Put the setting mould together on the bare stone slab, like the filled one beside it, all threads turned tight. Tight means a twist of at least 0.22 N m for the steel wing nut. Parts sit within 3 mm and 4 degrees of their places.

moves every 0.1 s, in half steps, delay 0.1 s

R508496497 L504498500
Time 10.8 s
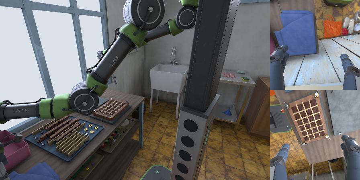C523 R442604545500600500423500563126t500425646i512574647m488574647e500517517 L382616334500600500577500437126t500575645i512426647m488426647e451557372

R509496500 L504492500496496512500
R509498504501500503500 L509484500491492531500t500499500i500501500m500501500
R510500516503502504500 L515472496486478551500t500491500i500509500m500509500
R513504533504506506500e517518511 L524464492486460564500t500488500i500512500m500512500
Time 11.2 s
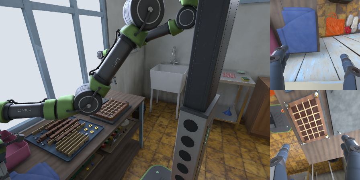C523 R442604546500600500423499563126t500425646i512574647m488574647e501518518 L382615334486599496580508440126t500573646i512428647m488428647e459563374

R519506556507510512500e529540519 L531468486494438566500t500489500i500511500m500511500
R526510578510512516500e540552527 L534480481505422563500t500489500i500511500m500511500
R535510602513516520500 L536490477515412556500t500489500i500511500m500511500
R544512620517518524500 L535498475523408549500t500489500i500511500m500511500
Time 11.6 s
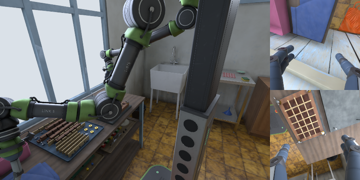C523 R445606558492600505427491568126t500425646i512574647m488574647e507525521 L386611331456588483589539475098t500558646i512443647m488443647e474571377

R558510636521520526500 L536500473530408544500t500489500i500511500m500511500
R572506643524522528500 L536498473533408541500t500489500i500511500m500511500
R589500646527524527500 L536498473538408536500t500489500i500511500m500511500
R602494642527526527500 L536498473542408527500t500489500i500512500m500512500
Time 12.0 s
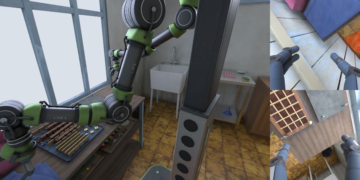C523 R454607582479596519439472574126t500425646i512574647m488574647e520538527 L391611327448580471575559529072t500545646i512456647m488456647e483574377

R615486633530526526500 L534498472548408521500t500489500i500512500m500512500
R624480624531526524500 L532498471550408516500t500488500i500512500m500512500
R636472609531526522500 L532498471551408514500t500488500i500512500m500512500
R645466600532526520500 L532498471549408513500t500487500i500513500m500513500
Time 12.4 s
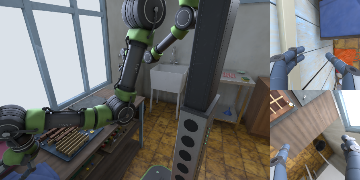C523 R474604604470587538456452576126t500425646i512574647m488574647e536550528 L397611322455583468540551576046t500532646i512469647m488469647e485574374

R654458585533526519500 L532498471548406510500t500495499i500504499m500504499
R661452572536526518500 L530496470551404505500t500485495i500512497m500512497
R666444557538526514500 L530496470554402500500t500496499i500503499m500503499
R669440541537526511500 L530496470555400493500t500487496i500510497m500510497
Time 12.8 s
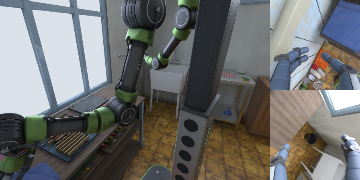C523 R499597618468574559473434570126t500425646i512574647m488574647e552561522 L402610317468590471489526596022t500519643i512480645m488480645e486573371

R673432525537526511500 L529498468553398488500t500504502i500498501m500498501
R674426510538526510500 L529500468550396484500t500495498i500505499m500505499
R674420494539526508500 L529500468547394481500t500506503i500496502m500496502
R672414480538528505500 L530498470545394477500t500504502
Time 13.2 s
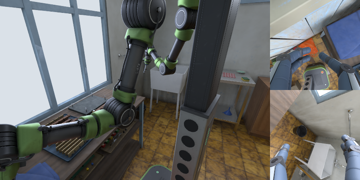C523 R528584621474558577487419557126t500425646i512574647m488574647e565570512 L407611312489599487437503577018t500517643i512482645m488482645e484572366

R667412464536528504500 L530498470536394482500
R654410453537526502500 L530498470521394490500
R638414445533524501500 L531500473509394495500
R620422446530520499500 L532498476503394499500
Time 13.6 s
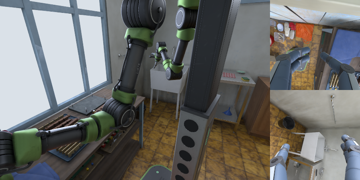C523 R554569615485541590496409540126t500425646i512574647m488574647e574575499 L412611307500600500404500527026t500522646i512479646m488479646e486572365

R598434450523518498500 L529496477499404502500
R575448457519514498500 L526498479497416501500
R552462467513510500500 L521498484497436501500
R533476478509506500500 L514498489500456500500
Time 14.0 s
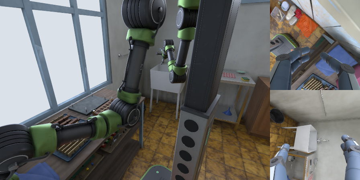C523 R569559608493530595498404530126t500425646i512574647m488574647e577577490 L416610304500600500403500477026t500522646i512479646m488479646e490574370

R517486488504504500500 L508500493500476500500
hold
hold
hold
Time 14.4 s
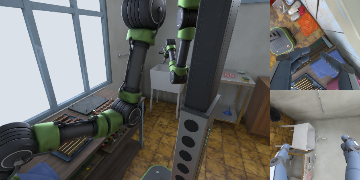C523 R570557606495528596499404528126t500425646i512574647m488574647e577577489 L417611303500600500406500467026t500522646i512479646m488479646e490574371

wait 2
R503500499 L503498499
R505500498 L504498500
hold
L504498500
hold
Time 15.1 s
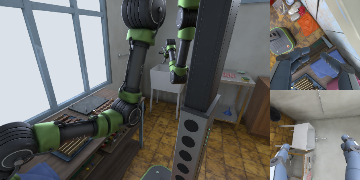C523 R571558606495528596499404528126t500425646i512574647m488574647e577577489 L417610303500600500406500467026t500522646i512479646m488479646e491574371

hold
B500500499
B503499493
B507498482
B512497469
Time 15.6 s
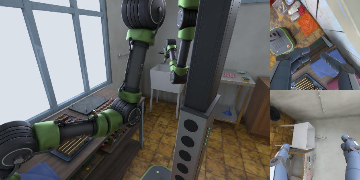C523 R575557606497528596499404528126t500425646i512574647m488574647e578577489 L414611307500600500405500469026t500522646i512479646m488479646e489574374

B517495458
B521493448
B524492440
B527492432
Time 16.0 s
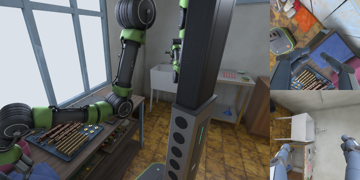C523 R597557609512528595503404527126t500425646i512574647m488574647e583577493 L394611338500600500401500484026t500522646i512479646m488479646e478574392

B529491427
B529490423
B530489422
B530490423
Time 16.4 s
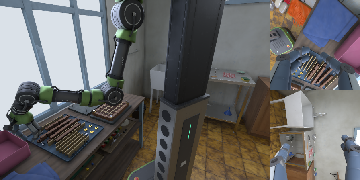C523 R632557607533528590510404526126t500425646i512574647m488574647e593577497 L373611389500600500400500507026t500522646i512479646m488479646e467574423

B529490426
B527491430
B525492437
B521493445
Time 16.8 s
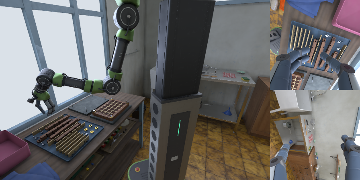C523 R664558599551528581515404524126t500425646i512574647m488574647e602577499 L364610440500600500404500528026t500522646i512479646m488479646e463574453

B517494455
B513496465
B509498477
B504499489
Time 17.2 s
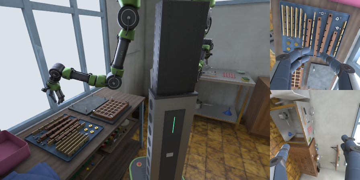C523 R680558591560528575518404522126t500425646i512574647m488574647e607577499 L365610466500600500407500538026t500522646i512479646m488479646e464574468

hold
hold
hold
hold
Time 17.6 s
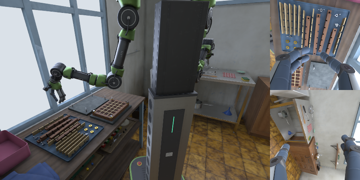C523 R680557590560528575517404521126t500425646i512574647m488574647e607577499 L364610466500600500408500538026t500522646i512479646m488479646e464574469

hold
hold
hold
hold
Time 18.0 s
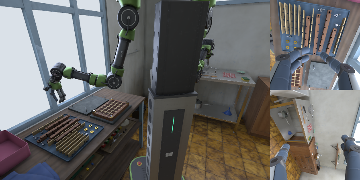C523 R681558591560528575517404522126t500425646i512574647m488574647e607577499 L364610467500600500408500538026t500522646i512479646m488479646e464574469

hold
R502500496 L501500498
R501508498e500508500 L501508498e500508500
R501522498e500522500 L501520498e500522500
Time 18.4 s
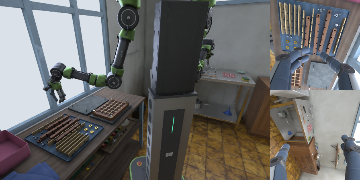C523 R680558591560528575517404522126t500425646i512574647m488574647e607577499 L364611467500600500408500538026t500522646i512479646m488479646e464575469

R501536498e500538500 L501534498e500538500
R501550498e500548500 L501548498e500548500
R501560498e497554496 L501560498e502554501
R501566498e496556494 L501566498e503556499
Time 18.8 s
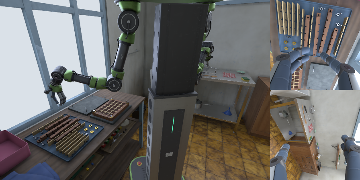C523 R680565591560528575517404522126t500425646i512574647m488574647e607584499 L364618467500600500408500538026t500522646i512479646m488479646e464582469

R501562498e497556496 L503562499e502556501
R502558496e498556499 L503556499e502556501
R502554496e500556500 L503554499e500556500
R504554497e500556500 L501554498e500556500
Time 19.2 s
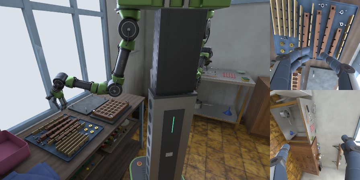C523 R680576591560528575517404522126t500425646i512574647m488574647e606593498 L364628467500600500408500538026t500522646i512479646m488479646e465591469

R503554499e500554500 L501554498e500554500
R501554498e500554500 L501554498e500554500
R501554498e500554500 L501552498e500554500
R501554498e500554500 L501552498e500554500
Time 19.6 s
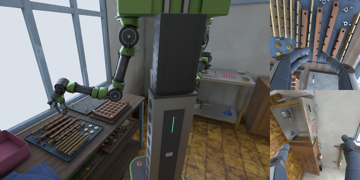C523 R680585591560528575517404522126t500425646i512574647m488574647e606603498 L364638467500600500408500538026t500522646i512479646m488479646e465600469

R501554498e500554500 L501552498e500554500
R501552498e500554500 L501552498e500554500
R501552498e500554500 L501552498e500554500
R501552498e502554501 L501552498e500554500
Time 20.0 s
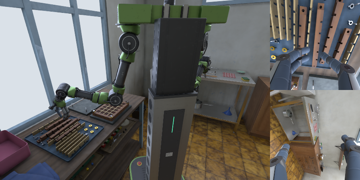C523 R680594591560528575517404522126t500425646i512574647m488574647e606612498 L364647467500600500408500538026t500522646i512479646m488479646e465609469

R501548498e503554504 L501548498e500554500
R501540498e505554507 L501540498e498554499
R501528498e505538507 L501526498e498540499
R503514499
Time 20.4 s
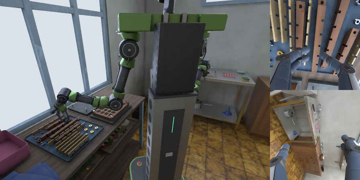C523 R680601591560528575518404522126t500425646i512574647m488574647e607620499 L364654467500600500408500538026t500522646i512479646m488479646e464618469

hold
hold
hold
L496504498
L491510500
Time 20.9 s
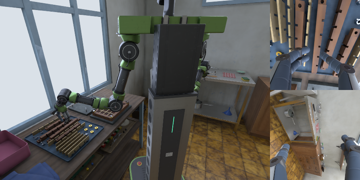C523 R681601591560528575517404522126t500425646i512574647m488574647e607621499 L364654467500600500408500538026t500522646i512479646m488479646e464618469

L488520501
L488528501500502500500
L494536499
L496536498
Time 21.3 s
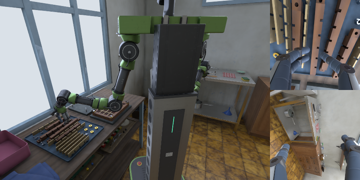C523 R681602591560528575517404522126t500425646i512574647m488574647e607621499 L362658467500600500408500539026t500522646i512479646m488479646e463618469

L501530498
L501522498
hold
hold
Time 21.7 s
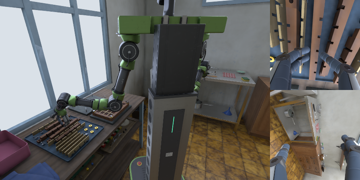C523 R681602591560528575517404522126t500425646i512574647m488574647e607621499 L362663467500600500408500539026t500522646i512479646m488479646e463618469

hold
hold
L501506498
L501514498
L501526498499500502500
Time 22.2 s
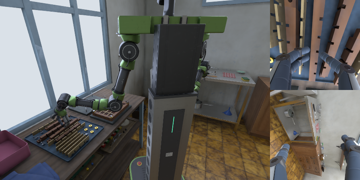C523 R681602591560528575517404522126t500425646i512574647m488574647e607621499 L362664467500600500408500539026t500522646i512479646m488479646e463618469

L501532498
L502528501
L500518500
hold
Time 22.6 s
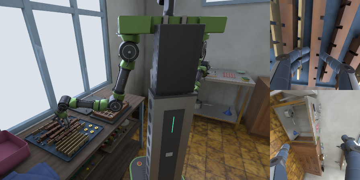C523 R681602591560528575517404522126t500425646i512574647m488574647e607621499 L362668467500600500408500539026t500522646i512479646m488479646e464618469

L501502498
hold
Lt500495500i500504500m500504500
Li500505500
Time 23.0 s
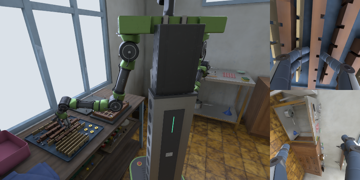C523 R681602591560528575517404522126t500425646i512574647m488574647e607621499 L362669467500600500408500539026t500522646i512479646m488479646e464618469

Lt500495500m500505500
Lt500499500i500501500m500501500
Lt500494498i500503499m500504499
Lt500489495i500507497m500507497
Lt500486494i500510496m500510496
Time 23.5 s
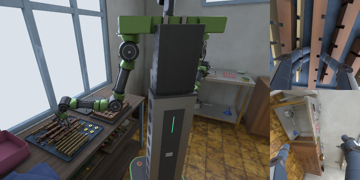C523 R681602591560528575517404522126t500425646i512574647m488574647e607621499 L362669467499600500408500539020t500519646i512481647m488481647e464618469

L501494498
L501488498i500511497m500511497
L501484498
L501484498
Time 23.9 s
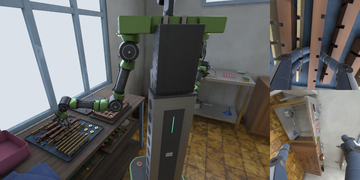C523 R680602591560528575517404522126t500425646i512574647m488574647e607621499 L362668467500600500408500539018t500517645i512482646m488481646e464618469

L501488498
L501492498
hold
hold
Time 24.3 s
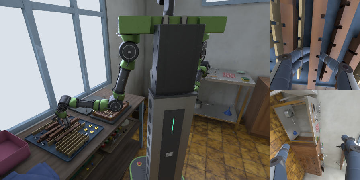C523 R680602591560528575517404522126t500425646i512574647m488574647e607621499 L362667467499600500408500539018t500517645i512482647m488481647e464618469

hold
L504490502500506509500
L507478508497518519500
L514454520494540530500
L523426531488564539500
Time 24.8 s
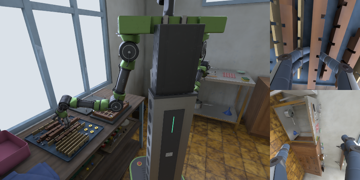C523 R680601591560528575517404522126t500425646i512574647m488574647e607621499 L362665467494600499411495544018t500517645i512482647m488481647e468619469

L527396545477592542500
L533376556467612544500
L534368563456626543500
L534370566448630543500
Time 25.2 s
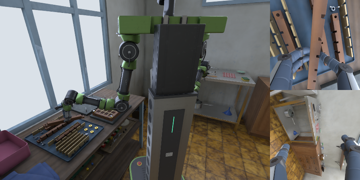C523 R681602591560528575518404522126t500425646i512574647m488574647e607621499 L366648475468595495447487584018t500517645i512482647m488481647e476621470

L534390566441630542500
L536416567436626544500
L537448565431622544500
L537474565428618547500
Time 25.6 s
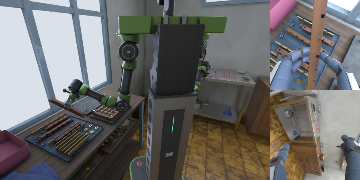C523 R681602591560528575517404522126t500425646i512574647m488574647e607621499 L371630486442581497518516597018t500517645i512482647m488482647e478621471

L536490567425614543500
L534498566422610540500
L533500565422606537500
L534500563422604535500
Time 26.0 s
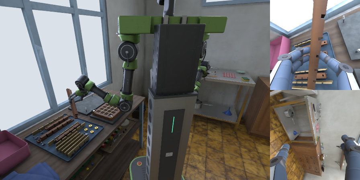C523 R681602591560528575518404522126t500425646i512574647m488574647e607621499 L376628498425566509559561553018t500517645i512482647m488482647e483622472

L534500563422604533500t500489496i500511496m500511496
L533498565421602530500
L531498564420602527500
L531498564418600526500
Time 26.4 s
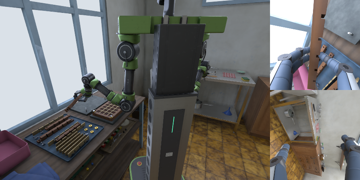C523 R681602591560528575518404522126t500425646i512574647m488574647e607621499 L381628509424559526556581482018t500517645i512482647m488482647e486622473

L529498563418602526500
L529498563417602524500
L529498563416606521500
L529498563415608518500
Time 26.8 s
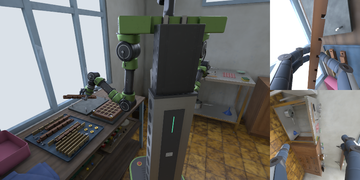C523 R681602591560528575518404522126t500425646i512574647m488574647e607621499 L386628521435565539517563424018t500517645i512482647m488482647e485622474

L528498565414612516500
L528500565414616511500
L527510567417620510500
L527524567420624509500
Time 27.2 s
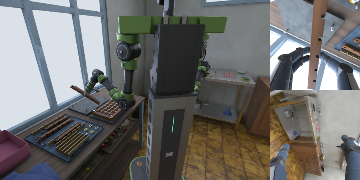C523 R681602591560528575518404522126t500425646i512574647m488574647e607621499 L391629532455580540456519412018t500517645i512482647m488482647e482621478

L527544567423628507500
L528560565429630503500
L528574565436632500500
L526582564441630493500
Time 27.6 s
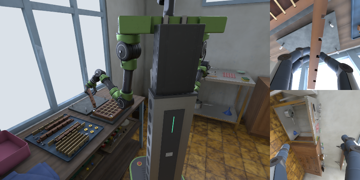C523 R681602591560528575518404522126t500425646i512574647m488574647e607621499 L396637544478594525408488464018t500517645i512482647m488482647e480621480

L523580558449620486500
L517568551458602481500
L512548535471574481500
L507530521482548487500
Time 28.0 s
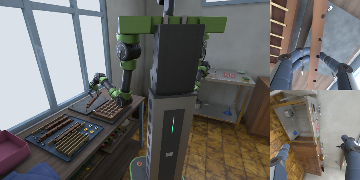C523 R681602591560528575518404522126t500425646i512574647m488574647e607621499 L400650553496600504405495531018t500517645i512482647m488482647e475620486

L505514509
L504504502497510496500
hold
hold
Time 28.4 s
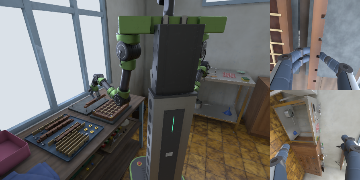C523 R681602591560528575518404522126t500425646i512574647m488574647e607621499 L401653555501600499411502545018t500517645i512482647m488482647e474619488

hold
L501498498501500498500
L499500497
L499502497
L499504497
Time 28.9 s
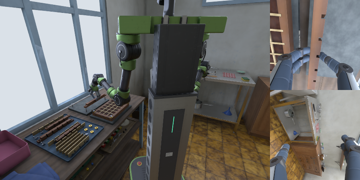C523 R681602591560528575518404522126t500425646i512574647m488574647e607621499 L401653555502600499411502546018t500517645i512482647m488482647e474619488

L501506498
L501506498
L501504498
hold
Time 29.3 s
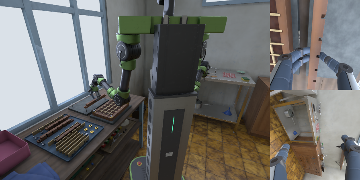C523 R681602591560528575518404522126t500425646i512574647m488574647e607621499 L401654555502600499411503546018t500517645i512482647m488482647e474619487

hold
Lt500490497i500511496m500511496
hold
hold
